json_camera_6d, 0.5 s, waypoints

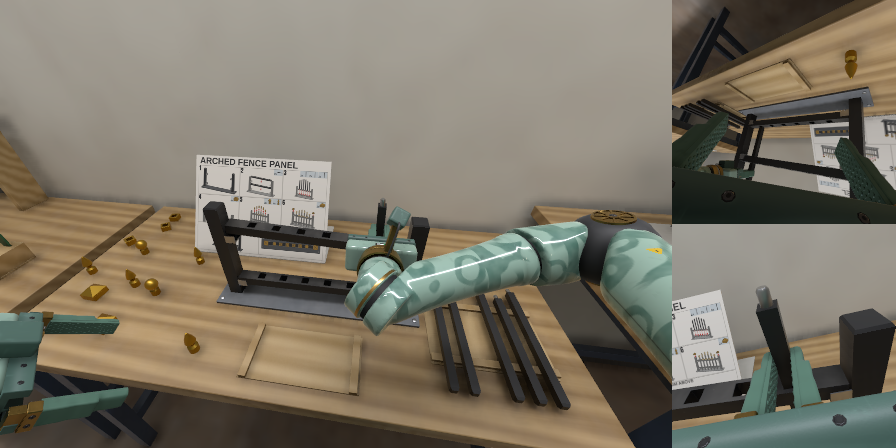R 88 14 529, 15 -39 91, 99 8 -13, 15. L -300 178 350, 56 32 76, -62 -45 64, 110. Base. Head -14 36. Camera 563, 0 -82 -58
{"right": {"position": [0.088, 0.014, 0.529], "rotation": [0.022, -0.919, -0.394, 0.989, 0.079, -0.128], "gripper": 0.015}, "left": {"position": [-0.300, 0.178, 0.350], "rotation": [-0.550, 0.833, 0.062, -0.617, -0.455, 0.642], "gripper": 0.110}, "base": [0.000, 0.000, 0.000], "head": [-0.250, 0.620]}

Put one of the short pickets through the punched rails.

{"right": {"position": [0.088, 0.016, 0.531], "rotation": [0.027, -0.922, -0.386, 0.989, 0.081, -0.125], "gripper": 0.000}, "left": {"position": [-0.300, 0.177, 0.352], "rotation": [-0.550, 0.833, 0.060, -0.617, -0.453, 0.644], "gripper": 0.110}, "base": [0.000, 0.000, 0.001], "head": [-0.250, 0.624]}
